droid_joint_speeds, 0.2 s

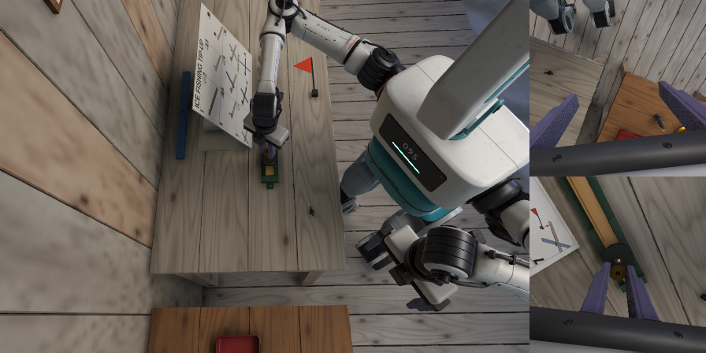R joints 110 66 -108 121 -83 86 -151, 382 -290 92, 0 0 -100, -41 91 0, 24. L joints -25 140 57 105 138 -94 52, 360 200 321, 0 0 -100, 0 100 0, 128. Torso joints 319. Base. Camera 610 148 1074, -17 -35 -92, -86 51 -4

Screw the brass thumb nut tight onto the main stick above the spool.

[-0.07, 0.07, -0.04, 0.09, -0.10, -0.07, 0.03, 1.00, -0.01, 0.00, 0.00, 0.00, 0.00, 0.00, -0.01, 0.00, 0.000, 0.000, 0.000, 0.00]
